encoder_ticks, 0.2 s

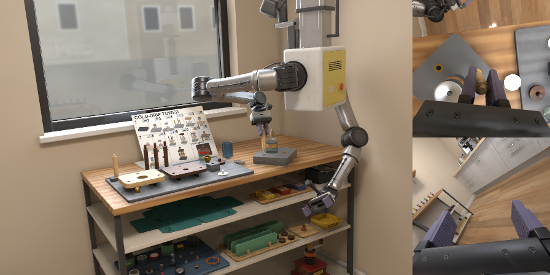R joints -29 -6 -57 57 -60 44 -129, -97 238 682, -7 100 5, 85 8 -52, 94. L joints 86 20 -111 132 101 -86 69, 229 95 956, -38 33 -86, 66 75 -1, 19. Torso joints 452. Base. Camera -733 1728 1344, 62 -76 -21, -78 -62 -6
1722,1982,1397,2701,1364,2553,576,94,3025,2277,786,3549,3195,1072,2831,19,452,0,0,2048

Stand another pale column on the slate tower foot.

1722,1982,1397,2702,1364,2553,576,94,3023,2273,782,3547,3187,1073,2836,0,452,0,0,2048
